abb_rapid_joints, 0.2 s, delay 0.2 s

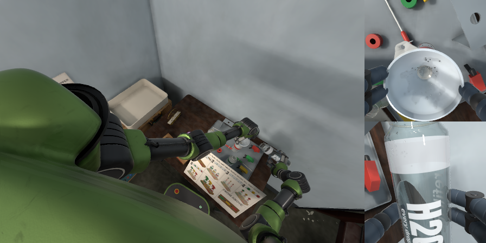R joints 27 5 77 30 -70 -29, 616 -350 190, 90 14 -40, 43 -33 84, 49, tips 0 -33 145, 12 32 146, -12 32 146. L joints -33 37 41 12 -39 161, 624 -145 186, 0 0 -100, 71 -70 0, 79, tips 0 47 145, 12 -49 147, -12 -50 147. Torso joints 803. Base. Camera 94 32 1043, 45 26 -86, 50 -87 0
T_ROB_R: MoveAbsJ [26.7,5.0,77.2,30.3,-69.7,-28.6], vmax, fine, tool0;
T_ROB_R: g_MoveTo 48.5;
T_ROB_R: Set_thumb [0.0,-33.3,144.8];
T_ROB_R: Set_index [11.5,32.2,146.1];
T_ROB_R: Set_middle [-11.5,32.3,146.3];
T_ROB_L: MoveAbsJ [-32.7,37.1,40.8,12.1,-39.1,161.4], vmax, fine, tool0;
T_ROB_L: g_MoveTo 78.9;
T_ROB_L: Set_thumb [0.0,46.8,145.1];
T_ROB_L: Set_index [11.5,-48.9,146.5];
T_ROB_L: Set_middle [-11.5,-49.7,146.6];
Set_torso [802.8];
Set_base [0.0,0.0,0.0];

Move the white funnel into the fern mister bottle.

T_ROB_R: MoveAbsJ [26.7,4.9,77.4,30.2,-69.7,-28.6], vmax, fine, tool0;
T_ROB_R: g_MoveTo 34.0;
T_ROB_R: Set_thumb [0.0,-3.7,134.9];
T_ROB_R: Set_index [11.5,10.9,140.1];
T_ROB_R: Set_middle [-11.5,9.2,140.2];
T_ROB_L: MoveAbsJ [-32.7,34.7,51.3,10.4,-46.8,163.8], vmax, fine, tool0;
T_ROB_L: g_MoveTo 63.3;
T_ROB_L: Set_thumb [0.0,35.4,144.3];
T_ROB_L: Set_index [11.5,-37.9,146.5];
T_ROB_L: Set_middle [-11.5,-38.6,146.6];
